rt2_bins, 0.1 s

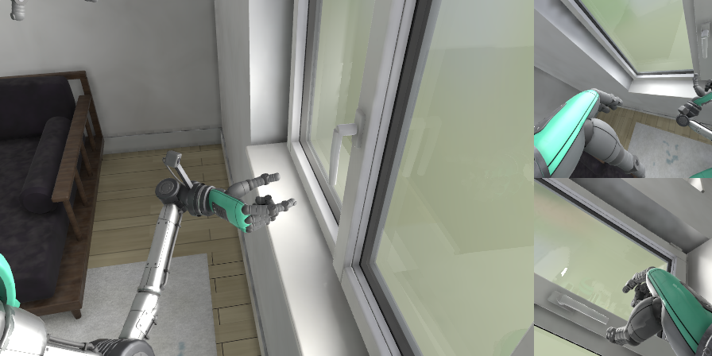R 528 -330 1208, 79 -58 17, -59 -81 0, 43, tips 15 7 125, 15 86 125, 6 44 74, -10 40 66, -21 39 60. L 363 -39 1533, 0 0 -100, -100 0 0, 96, tips 15 12 123, 21 -106 124, 4 -106 125, -13 -107 122, -28 -104 102. Camera 10 -645 1704, 66 44 -61, 56 -83 1

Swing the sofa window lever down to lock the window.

1 128 128 128 128 128 128 142 128 128 128 128 128 128 128 128 128 128 128 128 128 128 128 128 128 128 128 128 128 0 128 128 128 128 128 128 128 128 128 128 128 128 128 128 128
